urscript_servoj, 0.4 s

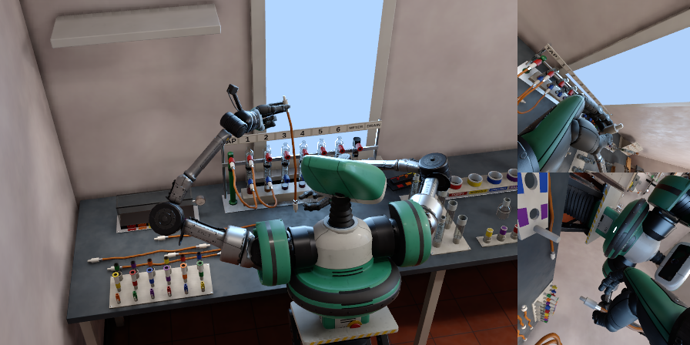R joints 110 41 -112 96 2 78 -8, 396 22 206, -10 98 -17, -99 -9 7, 37, tips 15 21 125, 23 73 126, 7 73 125, -10 40 66, -21 39 59. L joints 140 69 -78 117 -68 52 -47, 455 90 561, 19 -98 3, -82 -14 56, 9, tips 13 -30 125, 25 -53 126, 6 -54 125, -10 -43 56, -22 -42 51. Torso joints 174. Base. Camera -1066 408 1520, 78 -12 -62, -17 -99 -2
servoj([1.9203, 0.7070, -1.9628, 1.6710, 0.0389, 1.3698, -0.1394]) # right
rq_move(156) # right
set_thumb([0.015, 0.021, 0.125]) # right
set_index([0.023, 0.073, 0.126]) # right
set_middle([0.007, 0.073, 0.125]) # right
set_ring([-0.010, 0.040, 0.066]) # right
set_little([-0.021, 0.039, 0.059]) # right
servoj([2.4355, 1.2090, -1.3700, 2.0387, -1.1913, 0.9124, -0.8179]) # left
rq_move(232) # left
set_thumb([0.013, -0.030, 0.125]) # left
set_index([0.025, -0.053, 0.126]) # left
set_middle([0.006, -0.054, 0.125]) # left
set_ring([-0.010, -0.043, 0.056]) # left
set_little([-0.022, -0.042, 0.051]) # left
set_torso([0.174])
set_base([0.000, 0.000, 0.0000])

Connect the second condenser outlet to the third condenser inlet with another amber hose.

servoj([1.9011, 0.6548, -1.9563, 1.6609, 0.0533, 1.3207, -0.1427]) # right
rq_move(157) # right
set_middle([0.006, 0.073, 0.125]) # right
rq_move(255) # left
set_thumb([0.018, -0.056, 0.116]) # left
set_index([0.021, -0.040, 0.121]) # left
set_middle([0.005, -0.044, 0.120]) # left
set_little([-0.021, -0.041, 0.052]) # left
set_base([0.000, 0.000, -0.0003])
